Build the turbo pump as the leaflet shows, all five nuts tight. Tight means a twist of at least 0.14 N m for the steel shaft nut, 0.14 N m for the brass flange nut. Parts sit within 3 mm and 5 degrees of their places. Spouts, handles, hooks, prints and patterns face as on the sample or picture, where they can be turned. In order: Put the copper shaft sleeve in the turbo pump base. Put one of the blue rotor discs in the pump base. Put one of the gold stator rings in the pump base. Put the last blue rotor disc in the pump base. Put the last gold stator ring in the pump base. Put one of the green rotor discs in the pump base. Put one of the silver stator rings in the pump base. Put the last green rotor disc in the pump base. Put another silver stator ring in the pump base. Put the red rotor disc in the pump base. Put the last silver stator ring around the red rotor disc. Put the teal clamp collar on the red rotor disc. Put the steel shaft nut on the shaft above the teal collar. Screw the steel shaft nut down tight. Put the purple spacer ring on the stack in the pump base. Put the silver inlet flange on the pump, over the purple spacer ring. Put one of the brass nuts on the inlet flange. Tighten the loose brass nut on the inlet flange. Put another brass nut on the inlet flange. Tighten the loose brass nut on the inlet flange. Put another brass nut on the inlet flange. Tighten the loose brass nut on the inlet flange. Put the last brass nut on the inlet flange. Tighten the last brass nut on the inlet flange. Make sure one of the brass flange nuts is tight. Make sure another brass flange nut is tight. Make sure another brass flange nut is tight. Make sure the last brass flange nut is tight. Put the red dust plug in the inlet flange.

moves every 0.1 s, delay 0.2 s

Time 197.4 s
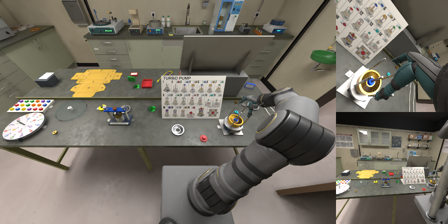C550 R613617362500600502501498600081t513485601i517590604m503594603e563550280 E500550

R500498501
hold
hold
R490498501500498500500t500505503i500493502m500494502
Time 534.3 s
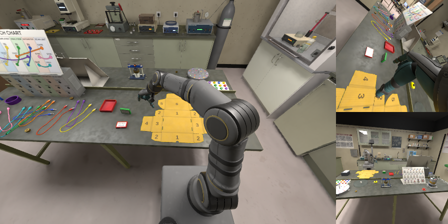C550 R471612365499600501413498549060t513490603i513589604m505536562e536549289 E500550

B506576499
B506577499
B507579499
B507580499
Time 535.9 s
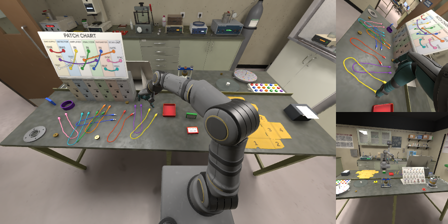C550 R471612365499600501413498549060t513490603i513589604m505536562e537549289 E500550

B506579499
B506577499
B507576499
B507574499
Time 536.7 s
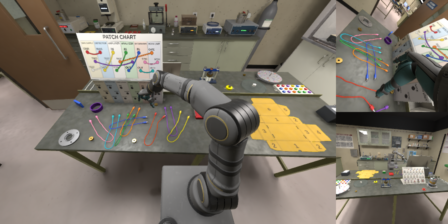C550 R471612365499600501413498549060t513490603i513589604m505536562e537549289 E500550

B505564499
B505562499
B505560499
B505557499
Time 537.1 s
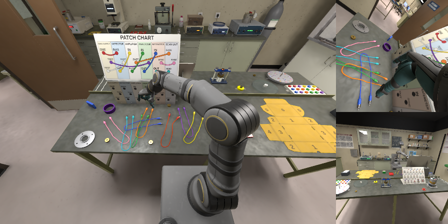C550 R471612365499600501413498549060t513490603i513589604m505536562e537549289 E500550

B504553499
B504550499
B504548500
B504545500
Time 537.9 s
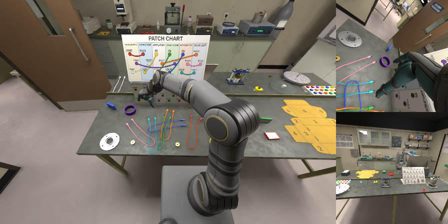C550 R471612365499600501413498549060t513490603i513589604m505536562e537549289 E500550

B503527500
B502524500
B501520500
B501517500
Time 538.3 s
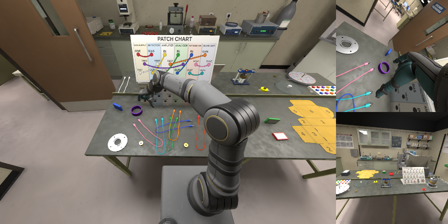C550 R471612365499600501413498549060t513490603i513589604m505536562e537549289 E500550

B501513500
B501509500
B500505500
hold
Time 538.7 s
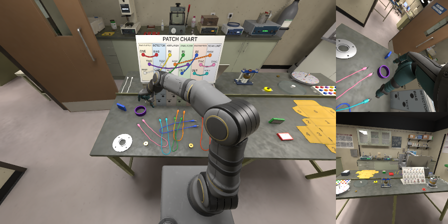C550 R471612365499600501413498549060t513490603i513589604m505536562e537549289 E500550

hold
hold
hold
Rt500499500
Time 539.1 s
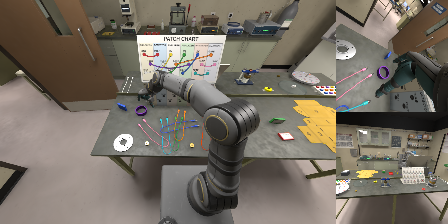C550 R471612365499600501413498549060t513490603i513589604m505536562e537549289 E500550

Rt500495498i501506497m500502507
Rt499488494i503513493m499517526
Rt500484490i504517490m498549534
Rt500485489i504516489m499569520
Rt500490491i503513490m500554504
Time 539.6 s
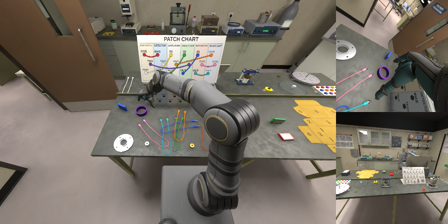C550 R471612365499600501413498549069t512485601i514593602m505539572e537549289 E500550

Ri502510491m500529494
Ri501507493m500512494
Ri500505495
R500500501t500501501i500495503m500499502
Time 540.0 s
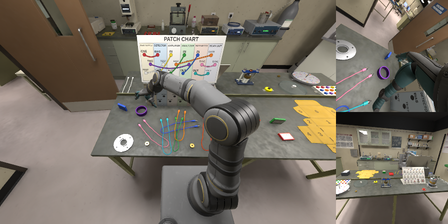C550 R471612365499600501413498549081t512470590i517608594m504605594e537549289 E500550

R496508508500501500500t500507506i500486508m500491508
R490517516500503500500t500511509i500488507m500488509
R482530528500505500500t500511508m500494504
R476539536500506500500m500495503
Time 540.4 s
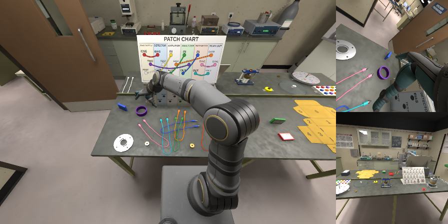C550 R470612365499600501413498549081t512471591i517603598m503607595e536550290 E500550

R472545542500507500500t501499499i500499499m500498500
R470547544500508501500t500493495i501503498m500499501
R470548544500508501500t500499499m500499501
R471548543501508501500t500503502
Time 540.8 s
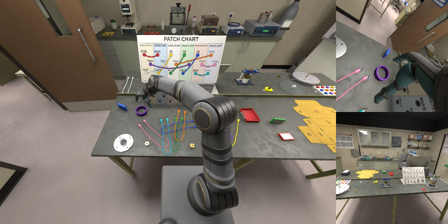C550 R463623376499600501416499554081t513481599i517593603m503598600e531557301 E500550

R474547539501507500500t500504502i500504497
R477544533501506500500t500503502
R484539523i500505497
R491533514t501501501
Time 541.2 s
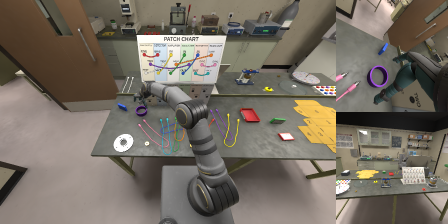C550 R453639390499600501421499561081t513481598i518593603m504597601e521573314 E500550

R497522506t500501500
hold
R501503500
hold
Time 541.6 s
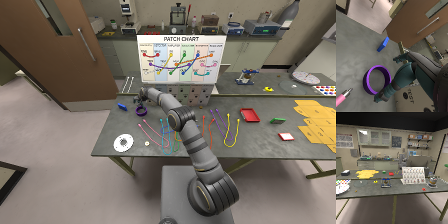C550 R449651396499600501423498564081t513482599i518595602m504597601e515585318 E500550

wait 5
R502499500
hold
hold
Ri500503498
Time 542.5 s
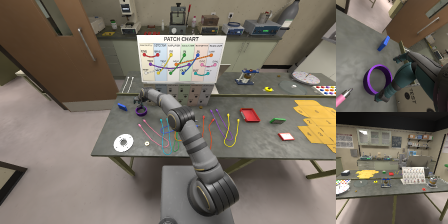C550 R449652396499600501423498564081t513483599i518595602m504597601e515586318 E500550

Ri500503498
Ri500503498
hold
R501503500
R501511501500501500500
R501520501
R501526501
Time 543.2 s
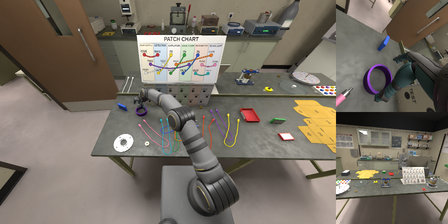C550 R449652396499600501423498564081t513483599i517595602m504597601e515586318 E500550

R501525500
R501521500
R501514500
R501508500
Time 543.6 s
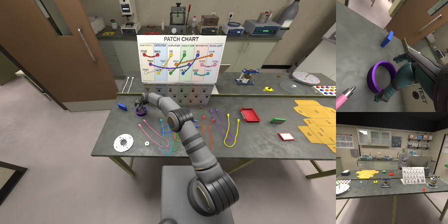C550 R449660396499600501424498565081t513483599i517595602m504597601e514589319 E500550

hold
hold
hold
Rt500501501i500497501m500498501
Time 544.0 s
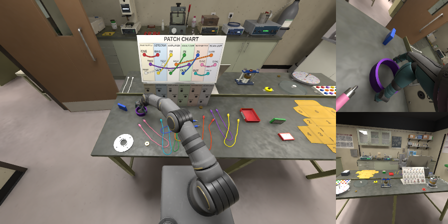C550 R449664396499600501424498565081t513483599i517595602m504597601e514591320 E500550

Rt500507504i500489504m500492504
Rt500511505m500488504
Ri500499500m500488503
Rt500501500i500501500m500499500
Rt500507502i500496501m500503500
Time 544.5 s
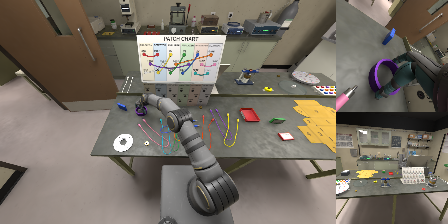C550 R449663396499600501424498565081t513487602i517586605m504588605e514591320 E500550

Rt500508502i500493502m500503500
R501499500t500510503i500492502m500499501
Rt500510503i500492502m500497501
Rt501511503i500490502
Rt501514503i499489501m500494500
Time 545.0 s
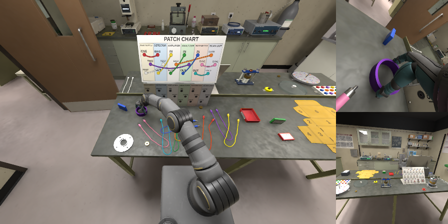C550 R449663396499600501424498565081t512489603i518586605m504588605e514591320 E500550

Rt501517504i499486501
R501500500500500501500t501518504i499485501
hold
Rt501520504i499485502m500495501
hold
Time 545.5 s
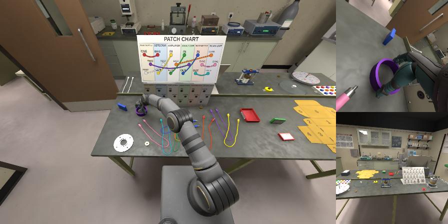C550 R449663396499600501424499565081t512490603i518583605m503585605e514591320 E500550

R502495500t501522504i499483502m500494501
R505482500
R515471498500502501500t501523504i499482501
R533465496501505501500
R550466492500507500500
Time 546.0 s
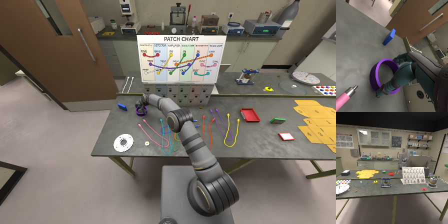C550 R450662396499600501424499565081t513490603i518584605m503584606e515590320 E500550

R562471490500509500500
R567475489500509500500
R568478489500510500500
R569479490500510500500
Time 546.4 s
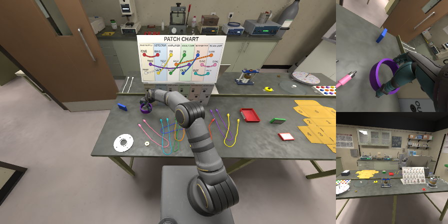C550 R463652394498600501428498569081t513490604i518584605m503584606e523575316 E500550

R569478490499510500500
R569478490499510500500
R569478491499509499500
R569479492500509499500
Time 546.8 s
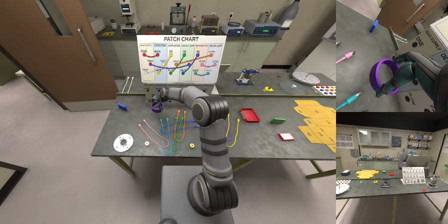C550 R485645391498600502437497577081t513490604i518584605m503584606e536563309 E500550

R569479494500510500500
R569478496500510500500t500521504i499482502m501494500
R569478497500510500500
R569478498499509500500
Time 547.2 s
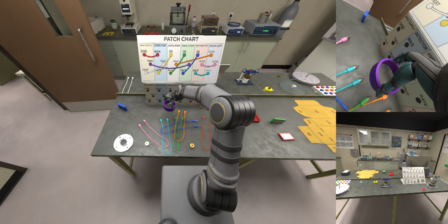C550 R507638388499600502445497584081t513490604i518584605m503584606e545555300 E500550

R569479498500510500500
R569479498500510500500
R569479497500510500500
R569479495500509499500
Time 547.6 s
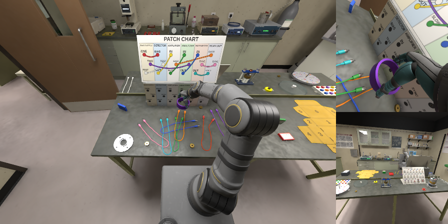C550 R530631387498600502455497589081t512490603i518583605m503584606e552552294 E500550

R569479494500510500500
R568480492500510500500
R568480490500510500500
R568480488499510500500
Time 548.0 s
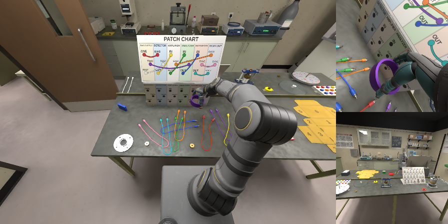C550 R553625386499600503465497594081t512489603i518583605m503584606e555551289 E500550

R567479486500510500500
R567479485500510500500
R566479483500509499500
R566479483500510499500
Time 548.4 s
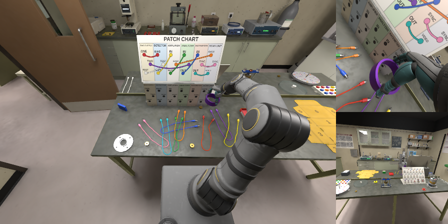C550 R575618382499600502476497597081t512489603i518583605m503584606e559550286 E500550

R566479482500510499500
R566479482500510500500t501521504i498481501
R566479482500510500500
R560481484500509500500
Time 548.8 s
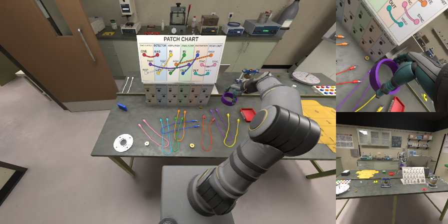C550 R597612377499600503487497599081t512489603i518583605m503584606e563551285 E500550

R551484486500507500500
R536489490500505500500
R520493494
hold
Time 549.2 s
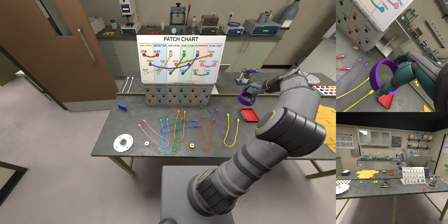C550 R617605371499600503498497600081t513489603i517583605m503584606e569554286 E500550

hold
hold
R500499501
hold
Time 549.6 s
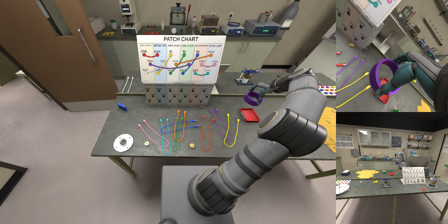C550 R622604370499600503500497600081t513489603i517583605m503584606e571555286 E500550

hold
B500497500
B500494500
Rt500520504 B499489500
B499486500
B499482500
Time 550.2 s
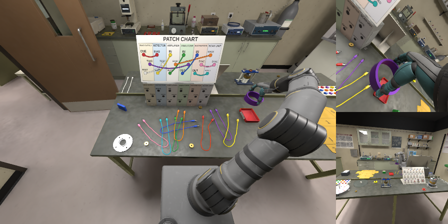C550 R622604370500600503500497600081t513489603i517583605m503584606e571555286 E500550

B499478500
B498474501
B498470501
B498467500
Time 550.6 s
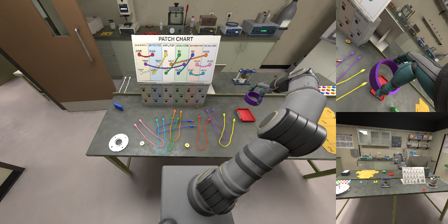C550 R622604370500600503500497600081t513489603i517583605m503584606e570555286 E500550

B498464500
B498461500
B498457501
B497453501
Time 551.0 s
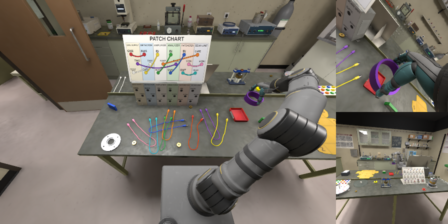C550 R622604370500600503500497600081t513489603i517583605m503584606e569555286 E500550

B497450501
B497447500
B497445500
B496442501
